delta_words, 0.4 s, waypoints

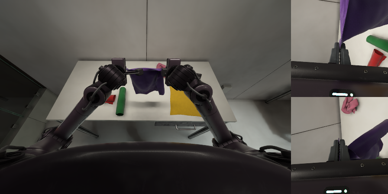R 114 364 394, 0 57 82, 0 82 -57, 2. L -110 362 395, -1 57 82, 0 82 -57, 2. Base. Head 0 58. Camera 1641, 0 85 53, 100 0 0

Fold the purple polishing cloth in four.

R down 1 near 3 tipaway 0 close 2 L down 1 near 2 tipaway 0 close 2 B500500500
